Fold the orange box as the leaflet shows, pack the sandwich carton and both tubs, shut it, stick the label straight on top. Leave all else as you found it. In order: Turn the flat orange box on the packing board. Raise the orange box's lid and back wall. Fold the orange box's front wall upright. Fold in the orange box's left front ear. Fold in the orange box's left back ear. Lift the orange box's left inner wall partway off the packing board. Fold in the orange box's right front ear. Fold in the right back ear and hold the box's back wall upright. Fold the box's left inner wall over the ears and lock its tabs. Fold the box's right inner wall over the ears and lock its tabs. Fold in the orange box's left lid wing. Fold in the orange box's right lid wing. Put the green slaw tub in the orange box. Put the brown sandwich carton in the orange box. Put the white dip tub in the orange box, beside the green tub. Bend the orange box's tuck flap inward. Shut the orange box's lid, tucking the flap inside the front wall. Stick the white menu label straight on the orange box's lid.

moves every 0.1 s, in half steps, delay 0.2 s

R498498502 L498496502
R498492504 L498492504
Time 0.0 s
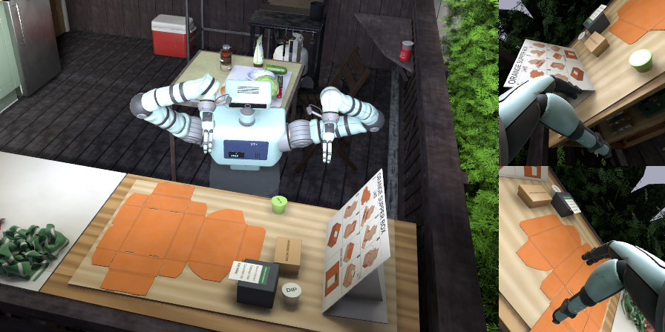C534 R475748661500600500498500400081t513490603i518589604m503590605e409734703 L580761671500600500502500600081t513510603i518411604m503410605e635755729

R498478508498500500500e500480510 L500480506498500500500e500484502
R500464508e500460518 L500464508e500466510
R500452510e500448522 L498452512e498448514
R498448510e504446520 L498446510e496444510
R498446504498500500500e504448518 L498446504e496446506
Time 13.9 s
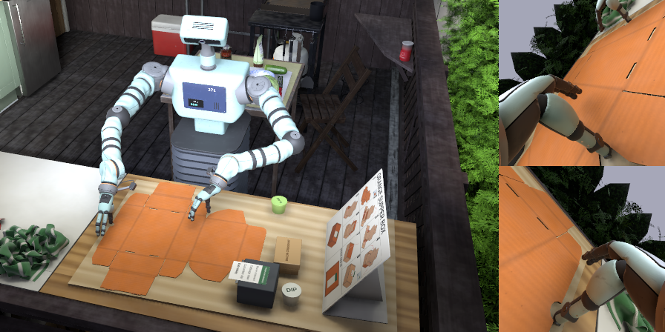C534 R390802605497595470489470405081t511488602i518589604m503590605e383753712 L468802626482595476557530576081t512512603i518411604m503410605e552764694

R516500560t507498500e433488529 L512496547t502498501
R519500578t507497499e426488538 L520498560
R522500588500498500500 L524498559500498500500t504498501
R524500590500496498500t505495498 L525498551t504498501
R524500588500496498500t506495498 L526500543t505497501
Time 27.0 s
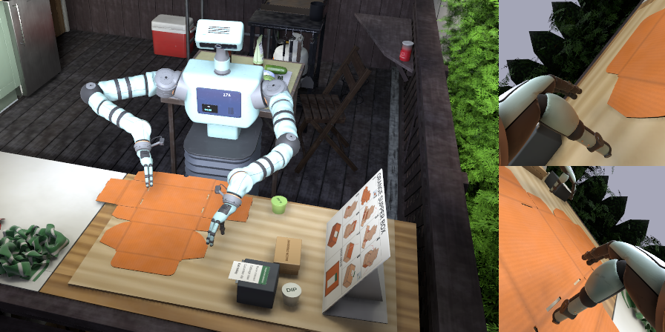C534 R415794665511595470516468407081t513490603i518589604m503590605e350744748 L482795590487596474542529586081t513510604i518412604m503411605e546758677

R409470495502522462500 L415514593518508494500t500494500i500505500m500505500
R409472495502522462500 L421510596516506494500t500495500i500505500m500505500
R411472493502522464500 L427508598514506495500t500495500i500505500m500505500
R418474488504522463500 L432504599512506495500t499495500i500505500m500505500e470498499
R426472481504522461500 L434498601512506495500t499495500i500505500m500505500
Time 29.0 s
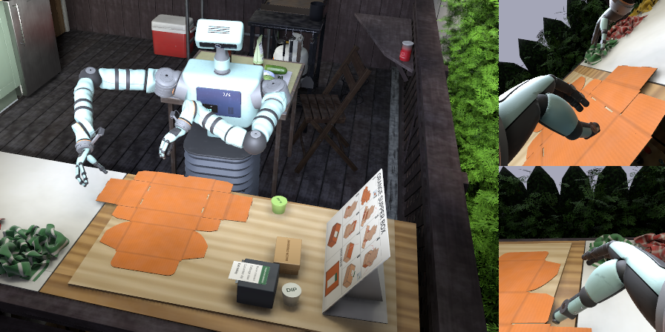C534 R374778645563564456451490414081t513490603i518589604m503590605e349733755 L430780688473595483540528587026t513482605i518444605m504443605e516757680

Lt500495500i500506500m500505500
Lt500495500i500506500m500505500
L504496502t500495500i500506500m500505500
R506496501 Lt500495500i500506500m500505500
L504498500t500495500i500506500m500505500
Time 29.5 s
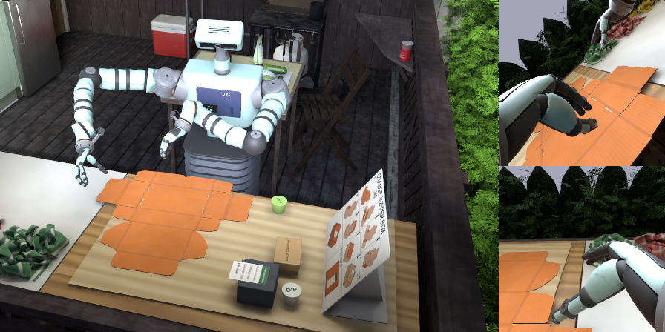C534 R374778645563564456451490414081t513490603i518589604m503590605e349733755 L430780688473595483540527587011t513475605i518452606m504450605e516757680

Lt500495500m500505500
Lt500495500m500505500
Lt500495500
Lt500494500
Re496522502 Lt500496499i500503499m500502499e498500500
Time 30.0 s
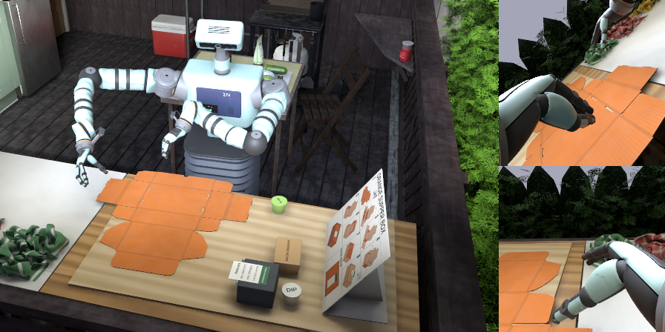C534 R374778645563564456451490414081t513490603i518589604m503590605e349733755 L431780688473595483540527587000t513468605i518458606m504458606e517757680

R506496501e496538504 Lt501485494i499511496m500505497
Re495546509 Lt502482492i499512495m500506497
Re496550504 Lt501490496i499507497m500503499
Re498552502 Lt501499500i498501500m500499501
Re500556504 Li498500500m500499500
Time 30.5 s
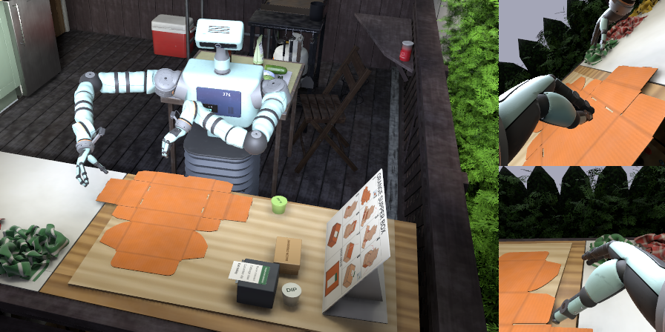C534 R375778645563564456451490414081t513490603i518589604m503590605e348742756 L431780688473595483540527587000t512463604i520460605m503460605e517757680

Re502562504 Lt501498499i499502499
R504496502e508572497 Lm500501500
Re514582495 Lm500501500
Re519582492
R502496502e519568490 Lt500497499
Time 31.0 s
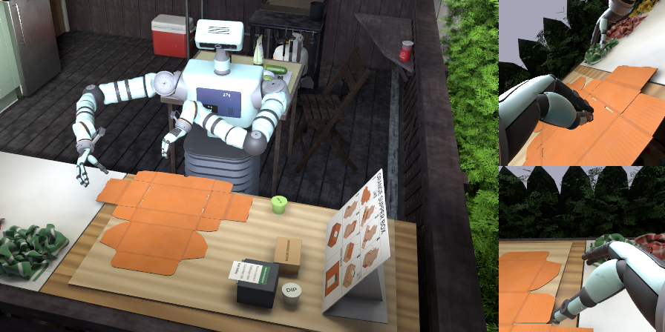C534 R375778645563564456451490414081t513490603i518589604m503590605e350759757 L431780688473595483540527587000t512465604i518458605m503459605e517757680

Re511536493
hold
hold
hold
L502496504e495544515
R502496502 Le488600537
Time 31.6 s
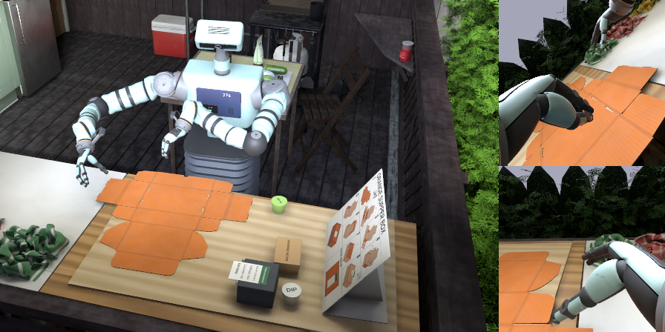C534 R375778645563564456451490414081t513490603i518589604m503590605e352768756 L431780688473595483540527587000t512465604i518458605m503459605e517757680

Le480622556
Le473618571
Le468604582
Le465588588
Le465570588
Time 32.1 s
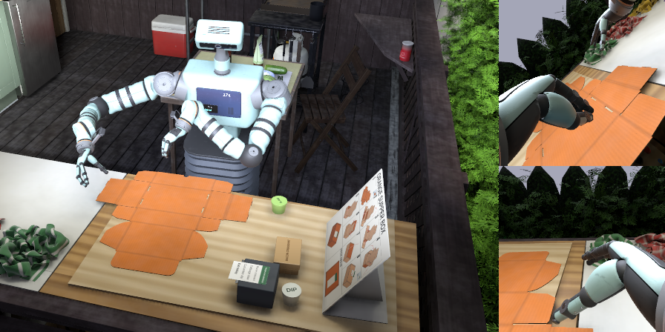C534 R375778645563564456451490414081t513490603i518589604m503590605e352768756 L431780688473595484541527587000t512465604i518458605m503459605e513781691

Le465554588
Le474534563
L504500502
hold
hold
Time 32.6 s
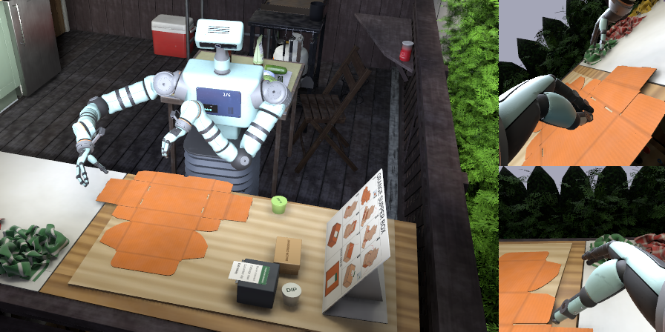C534 R374777645563564456451490414081t513490603i518589604m503590605e352767756 L431779688472595483541527587000t512465604i518458605m503459605e504798713

L502496502
R502498498 L502500504
R496508480498504496500 L505514506498500500500e519500486
R492518463495508494500 L507530505e535500470
R491522455495508494500 L509536505498500500500e541498464
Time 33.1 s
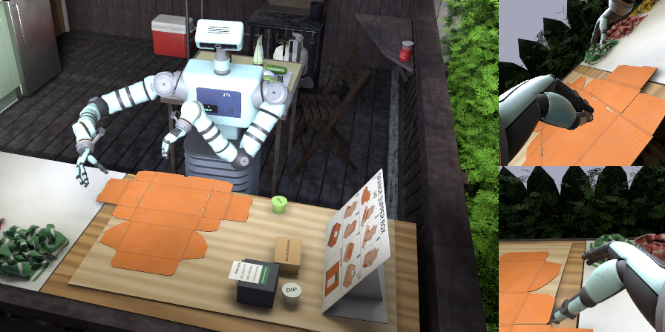C534 R374778643563564456450490414081t513490603i518589604m503590605e353769755 L431781688473595483540528587000t512465604i518458605m503459605e505799713

R493522454493508493500 L511536505e541496466
R492522457493508493500 L509534505498500502500e539492466
R492522457495508494500 L509534507e537490468
R496524456495508494500 L509536507
R498526456496508496500 L507536505500502500500
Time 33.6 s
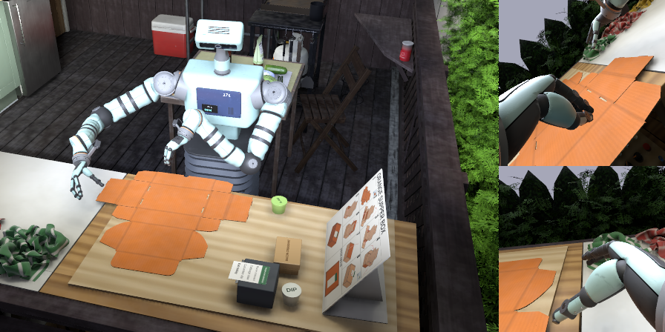C534 R371785631564557449444490418081t513490603i518589604m503590605e359776744 L432791689472594480540530587000t512465604i518458605m503459605e516798704

R502526456496508496500 L504534504
R506528455 L504532502
R510530459498504498500 L504528502
R514530462 L502522502498500500500e513498493
R517526468 L502518502e509496493
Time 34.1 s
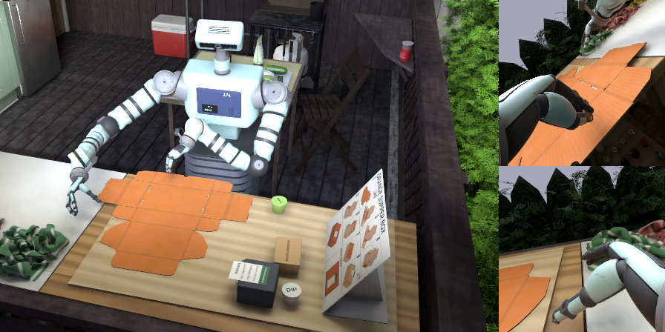C534 R371793618564553444440490421081t513490603i518589604m503590605e368780733 L433801690472594480540530586000t512465604i518458605m503459605e522799703

R515522474 L502516502e510498495
R512516481 L502514502
R509510485 L502512502
R505504493 L502508502
R504498500
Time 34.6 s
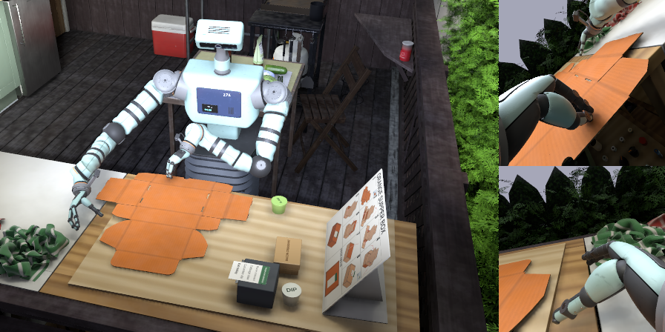C534 R374800610564552443439489422081t513490603i518589604m503590605e375780725 L433806690472594479540531586000t512465604i518458605m503459605e524799703

hold
L502504502
hold
hold
R512500497
R527508489
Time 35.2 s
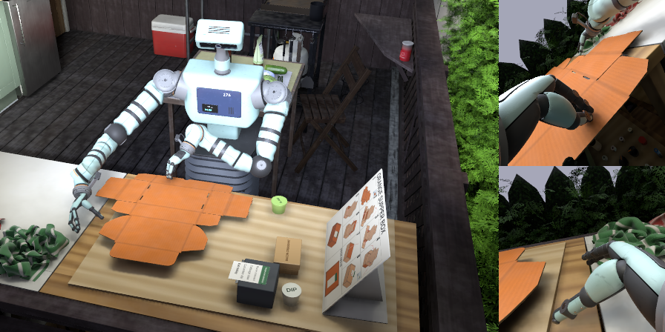C534 R374801609563552443439489422081t513490603i518589604m503590605e375780725 L433807690472594479540531586000t512465604i518458605m503459605e524799703

R538510482
R542506480
R540498482498500498500
R541494484497500494500
R533490487493498487500
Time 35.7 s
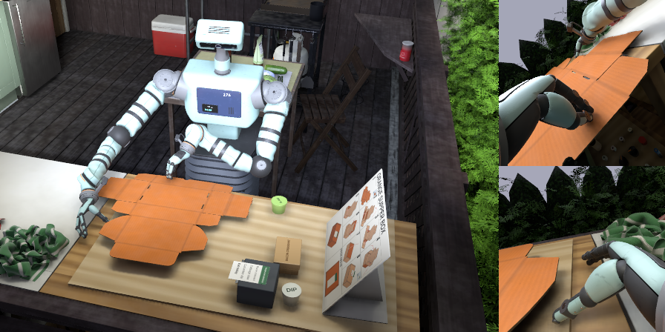C534 R383803604564552443439489422081t513490603i518589604m503590605e381781721 L433807690472594479540531586000t512465604i518458605m503459604e524799703

R523486492488498479500
R518484496485498475500
R514484501483498474500
R510488501486498481500 L501484494500502502500
R506492501493500491500 L502454480496508504500
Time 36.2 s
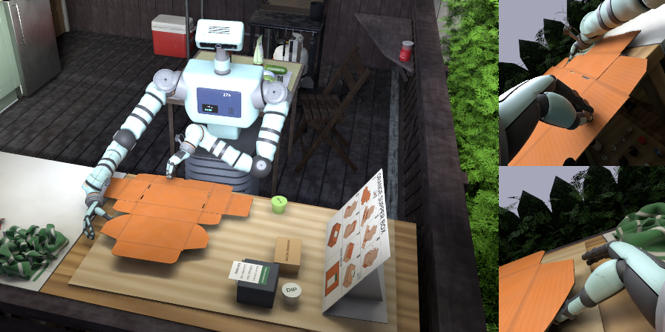C534 R389800602573532440438493422081t512489603i518589604m503590605e387784718 L433807690472594479540531586000t512465604i518458605m503460604e524799703

L503448470491514507500
L505470467485520512500e545456447
Rt501500500 L507488467481524514500
L509496467481526512500
L509496467483526512500
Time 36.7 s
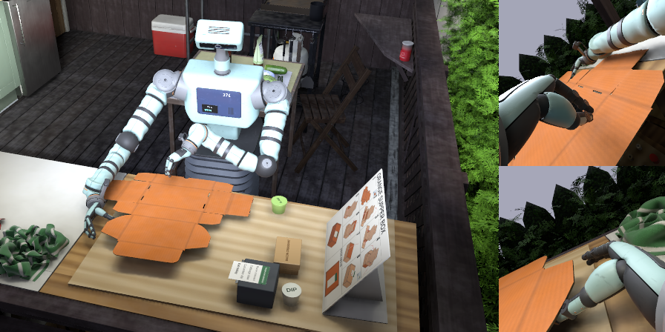C534 R390800601574527439438493422081t512489603i518589604m503590605e388785718 L433799682462589475549543576000t512465604i518458605m503459605e532791693

L509498467483526514500
L507502465481526514500
L506506463481526512500
L507518469485520510500
Rt501500500 L504536478493514507500e521504506
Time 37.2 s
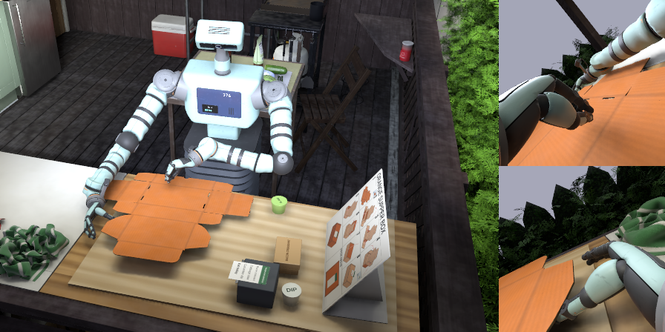C534 R390800602574527439438493422081t513490603i518589604m503590605e388785718 L434799673447580471558559556000t512465604i518458605m503459605e544784687

R505486506501494494500 L503534488496508504500e509508507
R509470509500486482500 Lt500498499
R519456512500480482500 Lt500497499i499507498m501504499
R535448513503476492500 L500508498i499508497
R548446517504474500500t503497499 Lt500497499
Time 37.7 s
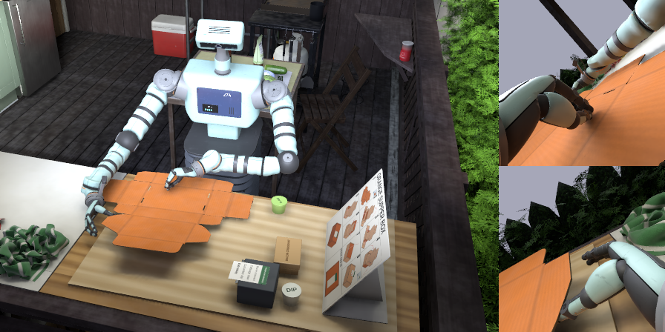C534 R391796603580521444443498418081t512491604i518589604m503590605e388784717 L435804669441575472560565547000t513462603i518456606m503458605e549783688

R553448523502476504500 Lt501496499i499508497
R551450529502476504500t507495498
R546452538503474506500t507495498 L500510500
R539456548503472508500t507496498
R530462557503472508500t503497499
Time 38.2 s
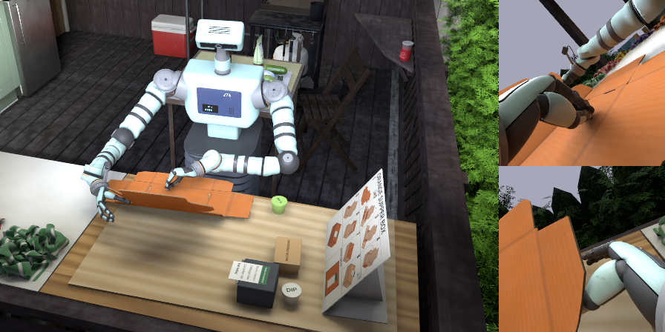C534 R404783609591523465464499407081t511492603i518589604m503590605e384782718 L435804669441575471560565546000t513463603i519458606m504459605e549783688

R523470564503474508500t504498499
R521480568503476508500t500498499
R521490568503478508500t503497499
R519498568501480508500t504497499
R519508568501482508500t502497499e472506539
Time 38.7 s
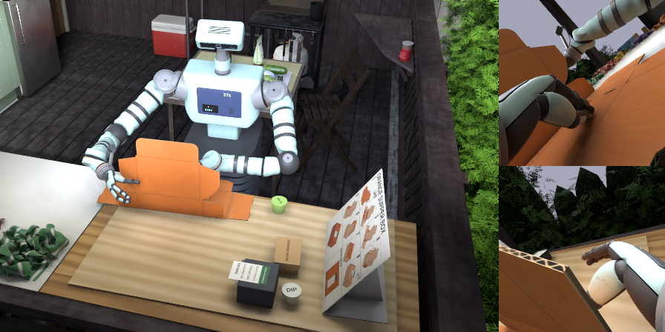C534 R412776628594532489488500401081t515492603i518589604m503590605e374782727 L435805668441576472560565547000t513462603i519458606m504459606e549784688

R519518568501482508500t499497498
R519528564501482508500t499497499
R518534558501484508500t497498499
R515536551501488506500t500498499
R510536543500492502500t498499499
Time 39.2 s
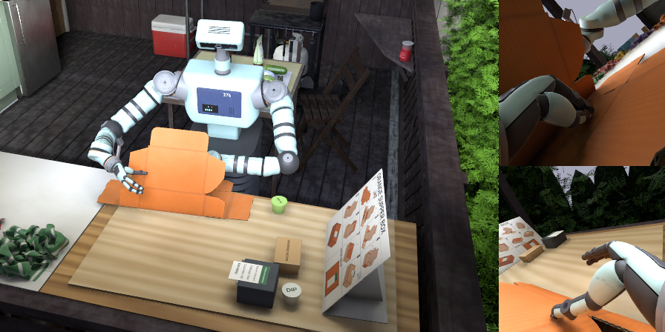C534 R417782646592540503503500400081t517491602i518589604m503590605e368785739 L435805668441576472560565547000t513462603i519458606m504459606e549784688

R505524528t501499500
R503510512t499499500
Rt497499500
Rt496499500
Rt497499500
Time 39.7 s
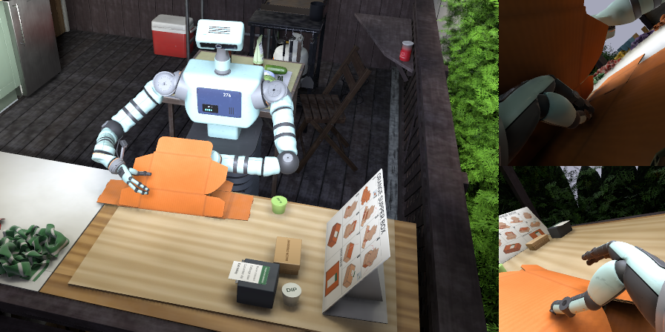C534 R418787652591540506507500400081t520495603i518589604m503590605e367788744 L435805668441576472560565547000t513462603i519458606m504459606e549784688

Rt496498500
Rt497498500
Rt496498500
Rt497498499
Rt496498499
Rt497498499
Rt496498500
Rt497498500
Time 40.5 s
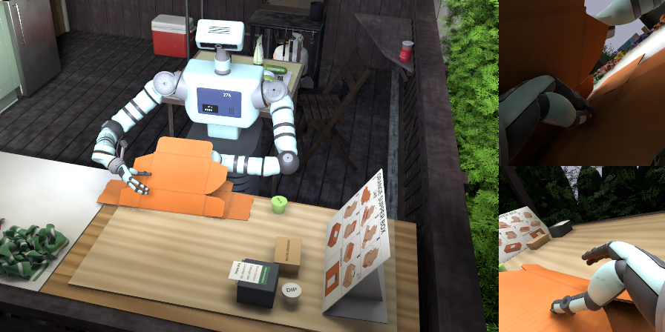C534 R418787653591540507507500400081t520495603i518589604m503590605e367788744 L435805668441576472560565547000t513462603i519458606m504459606e549784688

Rt496498500
Rt497498500
Rt496498499
Rt497498499
Rt496498499
Rt497498500
Rt496498500
Rt497498500
Rt496498500
Rt497498499
Rt496498499
Rt497498499
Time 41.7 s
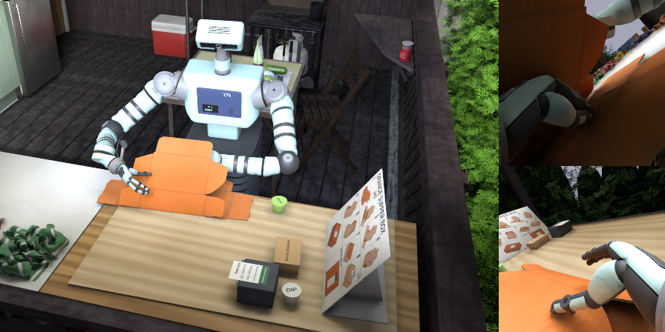C534 R418787653591540507507500400081t520496603i518589604m503590605e367788744 L435805668441576472560565547000t513462603i519458606m504459606e549784688

R498484484498504500500t496498500
R492462461500506498500t498498500
R486452441499510494500t496499500
R481454432499516492500t498500500
R481462428499520492500t498500500
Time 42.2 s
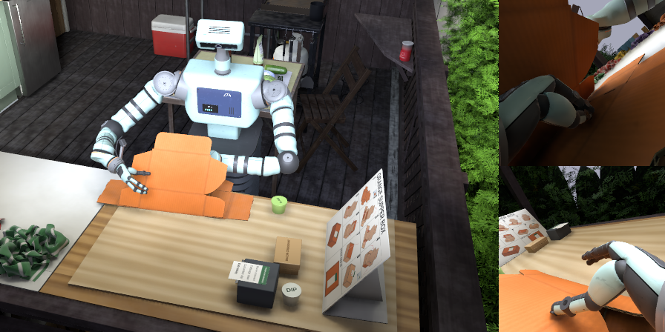C534 R417782647592539504505500400081t518494603i518589604m503590605e368784737 L435805668441576472560565547000t513462603i519458606m504459606e549784688

R478474426497520492500t501500500
R476486424497520490500t500499500
R474496424499522490500
R470508427499526490500t497499500
R463520433497530490500t497497501
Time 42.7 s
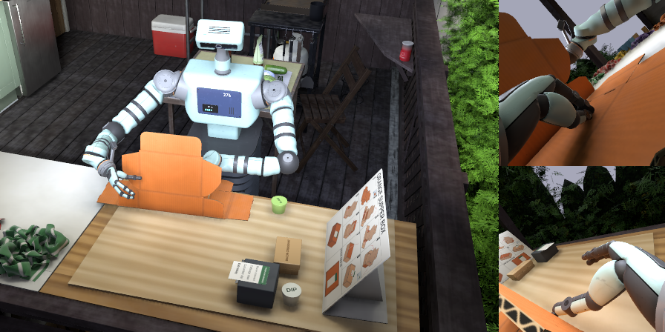C534 R411776626594531489488500401081t517494603i518589604m503590605e375780725 L435805668441576472560565547000t513462603i519458606m504459606e549784688

R451526449497530492500t495497500
R436526464497526494500t498497500
R426520481498518496500
R419514496498512498500
R416506504500508500500
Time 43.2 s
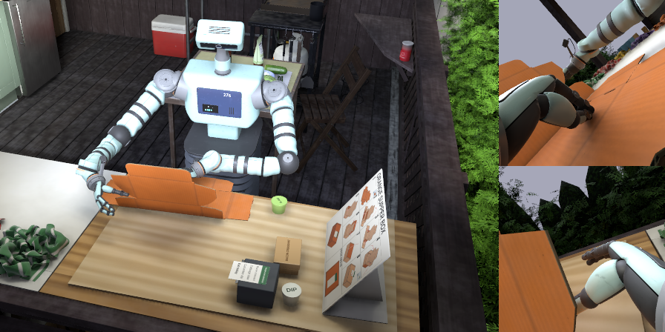C534 R399781612592524469468500405081t512490603i518589604m503590605e380779719 L435805668441576472560565547000t513462603i519458606m504459606e549784688

R417500510
R435492529500502500500
R463486552
R487482570
R506478580
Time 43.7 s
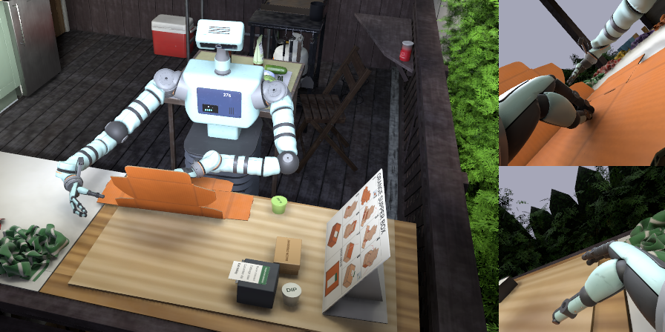C534 R378783614590522463462500407081t513489603i518589604m503590605e378774718 L435805668441576472560565547000t513462603i519458606m504459606e549784688

R514476583
R516478583
R516478583 L500500500
R516476583 L500492500
R516476583 L500486502
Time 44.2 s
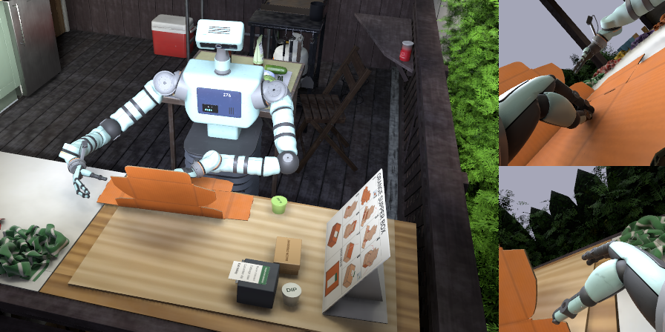C534 R378777637590523462461500408081t513489603i518589604m503590605e363785747 L435805668441576472560565547000t513462603i519458606m504459606e549783688

R518476583 L502482502t501497499i498503499m500500499
R516480563 L509468505503496494500t501496499i498503499
R509488529 L515454513508490483500t501494498i498505498m500501499
L528454521512488475500t501490496i499508497m500503498e493440471
L543466532513488473500t502489496i499509496e502444476
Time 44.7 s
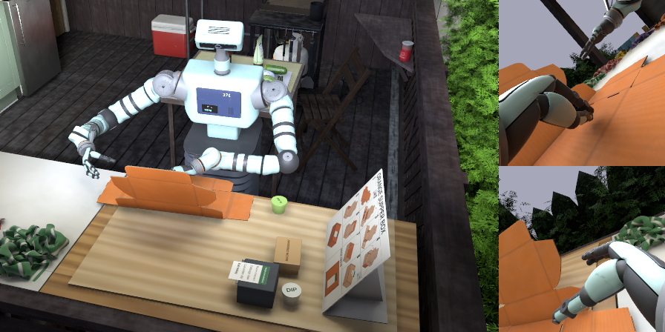C534 R381773656590523462461500408081t513489603i518589604m503590605e358785764 L436799669445578472562561550000t512464604i518458606m504459605e548778684

L552474539513488473500t502488496i499510496
L555476543513488473500t501497499i499504498m500501499
L555476543513488471500t501499499i500502499m499500500
L554478541513488471500
L541482530510490479500t501499499
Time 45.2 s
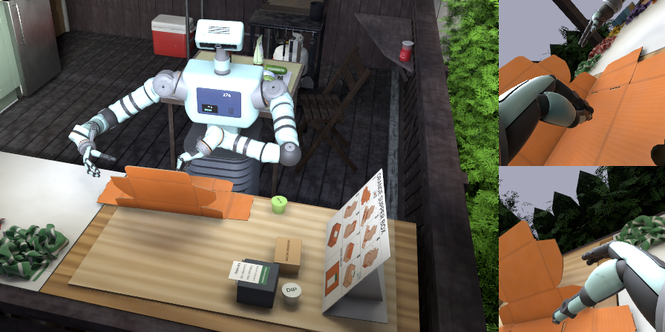C534 R381773656590522463462500407081t513489603i518589604m503590605e358785764 L448792678469592478568538563000t512463604i518458605m504459605e549766680

hold
hold
L502498502500500498500
Lm501501499
R504494502e496492500 L502494504
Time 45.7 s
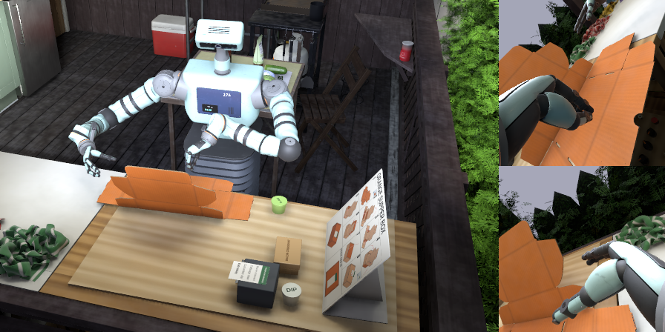C534 R381773656590522463462500407081t513489603i518589604m503590605e358785764 L455790683481596481568526568000t512464603i518458605m503459605e548762679

R502482504e496480500 L502482504e501500508
R502464504e500464500 L502466504e502502520
R502448504498500500500e502452500 L502454504e503496526
R505446506e502448498 L502448504e501490526
R504452504e502452498 L504452502e500488524
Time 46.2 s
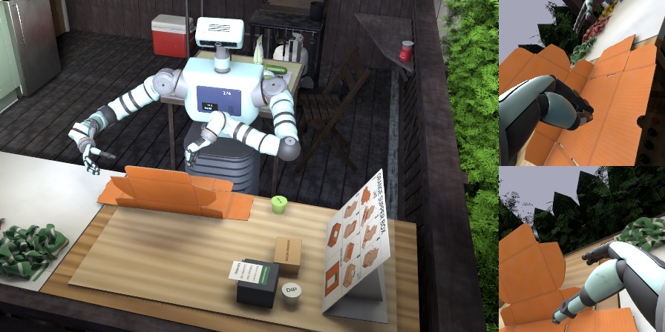C534 R381767656590522463462500407081t513489603i518589604m503590605e358777765 L455784683482597481568526568000t512464603i518458605m504459605e548761682

R502460500e506458495 L502462500e501492526
R502476498502500500500e510468495 L502476498e503502528
R502492498 Le500514522
L502500502
hold
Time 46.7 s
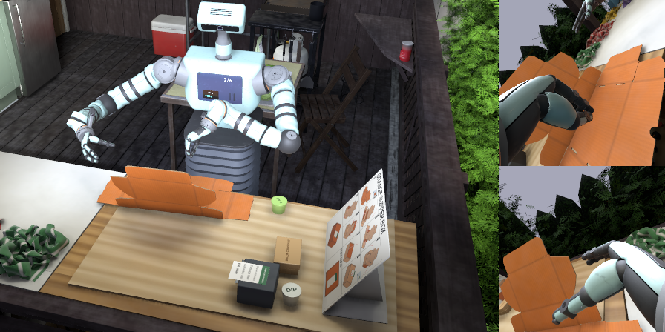C534 R381757656590522463462500407081t513489603i518589604m503590605e359767764 L455774683482597482568526568000t512464603i518458605m504459605e548760688

Li500502499
hold
Li500501500
Lt500506501i501492502m500503497
Lt499520503i499475503m501509484
